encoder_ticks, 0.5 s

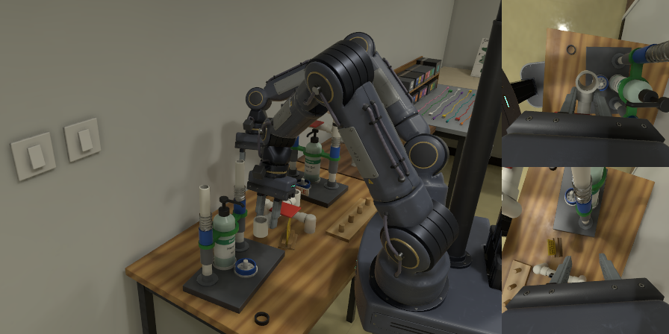R joints 7 41 10 81 -6 61 86, 535 -156 199, -5 36 -93, 99 16 0, 52. L joints -25 35 6 108 -38 59 -46, 405 80 201, 4 20 -98, 98 -20 0, 30. Torso joints 524. Base. Camera 106 974 791, 32 -84 -43, -93 -36 1
2129,2516,2166,2973,1976,2744,3022,52,1767,2442,2118,3272,1618,2725,1529,30,524,0,0,2048

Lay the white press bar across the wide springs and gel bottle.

2171,2586,2073,2928,1774,2680,2875,52,1794,2428,2128,2974,1672,2985,1358,18,524,0,0,2048
